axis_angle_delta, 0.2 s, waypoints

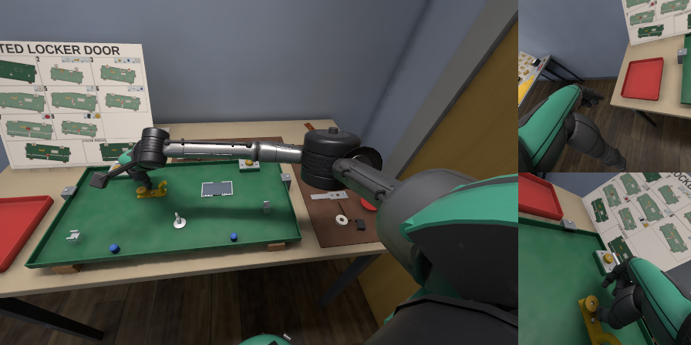R 607 28 57, 13 5 -99, 91 39 14, 18, tips 9 25 123, 15 73 126, 6 43 74, -10 40 66, -21 39 59. L 399 399 260, 1 -1 -100, -94 -34 -1, 96, tips 15 12 123, 21 -106 124, 4 -106 125, -13 -107 122, -28 -104 102. Base. Head -30 40. Camera 118 -43 498, 60 -38 -70, -49 -87 5

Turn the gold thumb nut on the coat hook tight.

right position: -0.8 1.0 -0.1; rotation: 0.10 0.89 0.44 0.2; gripper: 2.7; thumb: 0.5 -0.9 0.1; index: 0.0 -0.1 0.0; middle: 0.0 0.0 0.0; ring: 0.0 0.0 0.0; little: 0.0 0.0 0.0
left position: 0.0 0.0 0.0
base: 0.0 0.0 0.0
head: 0.1 -0.1
